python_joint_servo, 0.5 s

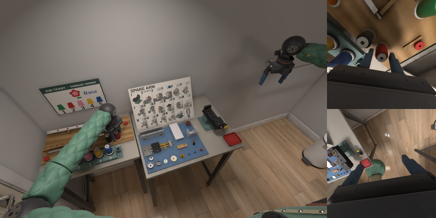R joints 86 58 -79 107 -90 98 -132, 755 -341 1189, 0 0 -100, 0 -100 0, 110. L joints 39 68 -49 95 72 -83 70, 715 583 909, 0 0 -100, 75 -67 0, 44. Torso joints 802. Base. Camera 125 361 1722, 68 -9 -73, -13 -99 0
right.servo_j([1.497, 1.019, -1.377, 1.859, -1.576, 1.703, -2.306])
right.gripper.move(0.110)
left.servo_j([0.681, 1.187, -0.861, 1.666, 1.260, -1.454, 1.224])
left.gripper.move(0.044)
torso.move(0.802)
base.move(0.000, 0.000, 0.000)

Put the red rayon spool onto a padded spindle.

right.servo_j([1.498, 1.019, -1.377, 1.858, -1.574, 1.705, -2.306])
left.servo_j([0.693, 1.190, -0.885, 1.662, 1.264, -1.441, 1.234])
left.gripper.move(0.029)
torso.move(0.801)
